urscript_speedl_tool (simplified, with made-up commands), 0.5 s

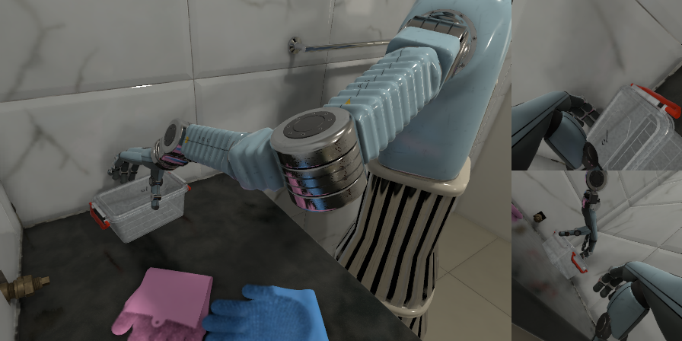R 16 476 763, -54 83 16, -84 -52 -17, 108, tips 16 23 126, 25 155 127, 7 155 127, -11 156 122, -28 156 103. L -261 420 603, -24 96 -18, 69 4 -72, 108, tips 16 -19 126, 26 -158 127, 7 -158 132, -12 -164 120, -28 -156 103. Camera 509, 1 51 86, 100 -3 0

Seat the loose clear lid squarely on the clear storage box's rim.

right: speedl(in_tool([0.000, 0.000, 0.000, 0.00, 0.00, 0.00]), a=5)
right: rq_move(0)
right: set_thumb([0.018, 0.012, 0.004])
right: set_index([0.000, 0.010, -0.004])
right: set_middle([0.000, 0.004, 0.000])
right: set_ring([0.000, 0.000, 0.000])
right: set_little([0.000, 0.000, 0.000])
left: speedl(in_tool([-0.002, -0.001, -0.006, 0.00, 0.00, 0.00]), a=5)
left: rq_move(0)
left: set_thumb([0.000, 0.000, 0.000])
left: set_index([0.000, 0.000, 0.000])
left: set_middle([0.000, 0.000, 0.000])
left: set_ring([0.000, 0.000, 0.000])
left: set_little([0.000, 0.000, 0.000])
